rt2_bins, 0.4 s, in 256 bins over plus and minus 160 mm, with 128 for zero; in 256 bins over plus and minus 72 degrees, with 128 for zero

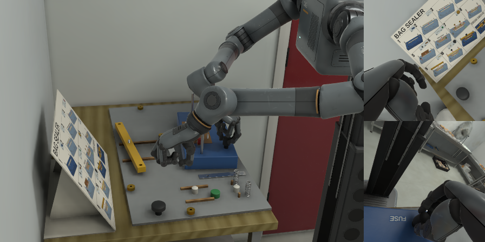R 368 39 101, 0 0 -100, -88 47 0, 18, tips 17 29 124, 25 64 125, 6 63 125, -14 43 56. L 560 402 208, -1 0 -100, -100 -1 1, 14, tips 17 -25 107, 26 -67 109, 6 -43 75, -13 -40 66. Base. Camera 591 1430 840, -4 -90 -44, -100 3 3

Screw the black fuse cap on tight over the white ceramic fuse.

0 128 128 127 128 128 57 249 128 131 127 128 127 128 128 127 128 128 128 128 128 128 128 128 128 128 218 128 128 128 128 128 128 128 128 128 128 128 128 128 128 128
